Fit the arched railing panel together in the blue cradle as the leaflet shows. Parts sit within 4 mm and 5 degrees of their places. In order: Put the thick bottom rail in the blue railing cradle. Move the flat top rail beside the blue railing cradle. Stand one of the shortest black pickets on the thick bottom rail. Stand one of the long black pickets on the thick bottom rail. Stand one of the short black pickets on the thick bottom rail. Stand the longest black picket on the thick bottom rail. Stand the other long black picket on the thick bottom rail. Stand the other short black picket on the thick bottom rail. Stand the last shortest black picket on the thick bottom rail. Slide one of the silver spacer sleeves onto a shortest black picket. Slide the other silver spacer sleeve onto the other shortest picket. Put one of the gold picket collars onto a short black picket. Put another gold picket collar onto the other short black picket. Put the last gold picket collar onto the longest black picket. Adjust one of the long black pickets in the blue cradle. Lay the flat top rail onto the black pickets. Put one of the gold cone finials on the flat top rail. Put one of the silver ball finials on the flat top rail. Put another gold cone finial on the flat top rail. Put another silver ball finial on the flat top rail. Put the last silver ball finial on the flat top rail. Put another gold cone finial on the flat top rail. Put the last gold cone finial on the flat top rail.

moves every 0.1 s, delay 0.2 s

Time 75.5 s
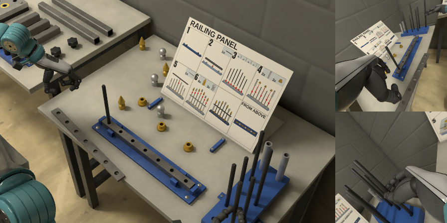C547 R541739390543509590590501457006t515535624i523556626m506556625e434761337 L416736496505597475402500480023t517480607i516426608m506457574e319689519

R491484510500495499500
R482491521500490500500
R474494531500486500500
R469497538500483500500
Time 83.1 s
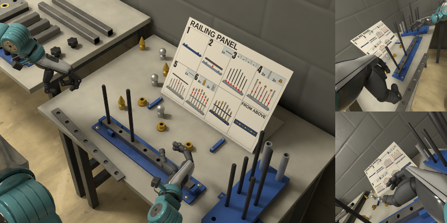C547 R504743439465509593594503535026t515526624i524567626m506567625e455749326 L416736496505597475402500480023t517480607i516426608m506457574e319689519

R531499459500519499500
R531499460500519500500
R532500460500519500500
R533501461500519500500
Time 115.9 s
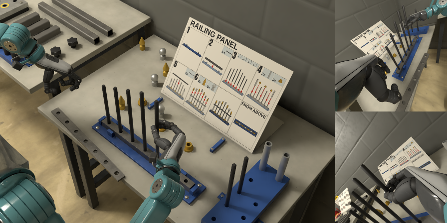C547 R492729453444509582583500556006t515535624i523556625m507556625e454760353 L416736496505597475402500480023t517480607i516426608m506457574e319689519

R501501501
R501503501499500499500
R500506501
R500509500499500500500
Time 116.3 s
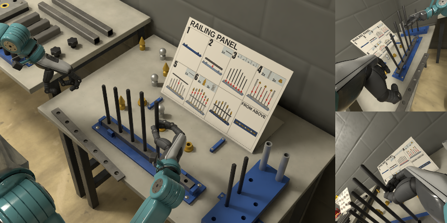C547 R492730453444510582583500556006t515535624i523556625m508556626e454760353 L416736496505597475402500480023t517480607i516426608m506457574e319689519

R500509500
hold
R500501500
hold
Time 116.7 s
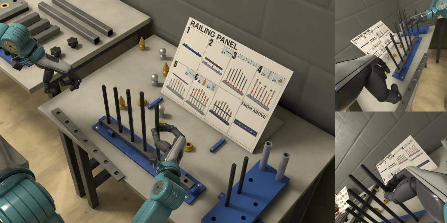C547 R492733453444510582583501556006t515535624i523556625m508556626e453760353 L416736496505597475402500480023t517480607i516426608m506457574e319689519

hold
R500505500
R500511500
R500513500499500500500t503523492m497487493
R500511500
R500506500
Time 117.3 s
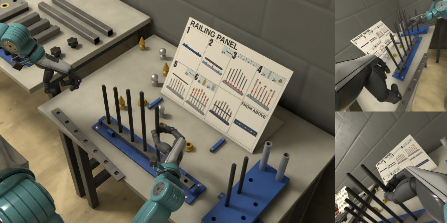C547 R492736453444510582583501556006t515535624i523556625m508556626e452761352 L416736496505597475402500480023t517480607i516426608m506457574e319689519

R499503500
R499501500500500500500
hold
R500501500
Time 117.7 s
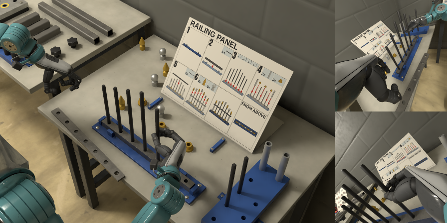C547 R492738453444511582583500556006t515535625i523556625m505556626e451761352 L416736496505597475402500480023t517480607i516426608m506457574e319689519

R500501500500499500500t501512496i499495498m500493497
R501501500500498500500t499500500i500499500m500499500
R501501500500497500500t500499500i500501500m500501500
Rt500499500i500502500m500502500
Rt500499500i500502500m500502500
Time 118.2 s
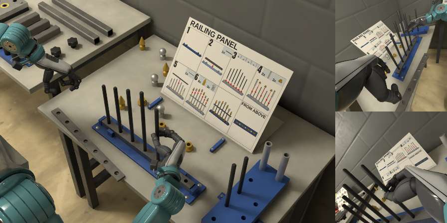C547 R492738453442511581582500558009t515533625i524557625m505557626e452760352 L416736496505597475402500480023t517480607i516426608m506457574e319689519

Rt500498500i500503500m500503500
Rt500493499i500507500m500508499
Rt500495499m501507499
Rt500497500i500505500
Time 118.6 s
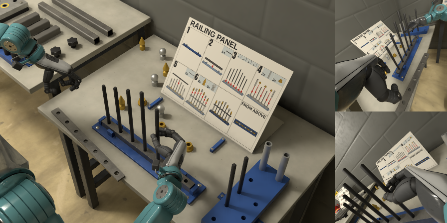C547 R492738453441511580581500559013t515532625i524559625m505559626e452760352 L416736496505597475402500480023t517480607i516426608m506457574e319689519

Rt500499500m501502500
R504500495
R508500489i500501500
R512500483
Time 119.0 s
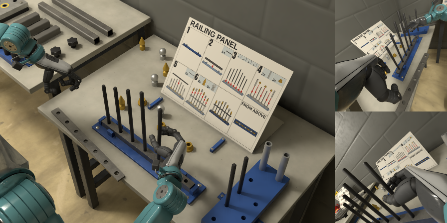C547 R492738453441511580581500559024t515527624i524566625m506567625e453760352 L416736496505597475402500480023t517480607i516426608m506457574e319689519

R515500479500501500500
R519500474500504500500
R523501469500507500500
R527501465500512500500
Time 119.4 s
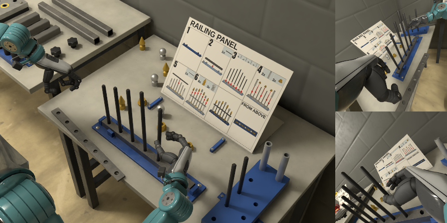C547 R498738445443511581582500558025t515527624i524567625m506567625e453759347 L416736496505597475402500480023t517480607i516426608m506457574e319689519

R530502464500516500500
R528504465500518500500
R525507467501519500500
R523509469501519500500e477505496
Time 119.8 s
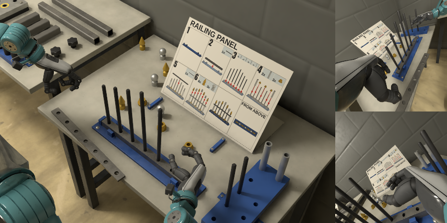C547 R508739433456511589590500544025t515527624i524567625m506567625e451758341 L416736496505597475402500480023t517480606i516426608m506457574e319689519

R522510470501518500500
R521511471501518501500
R522512471501518501500
R524511471500518500500
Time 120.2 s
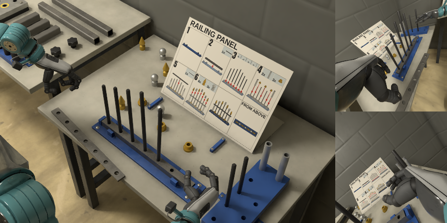C547 R519742419481510598598500519025t515527624i524567625m506567625e442760338 L416736496505597475402500480023t517480607i516426608m506457574e319689519

R525510472500518500500
R525509476500517500500
R523508482500515500500
R518506492500511500500
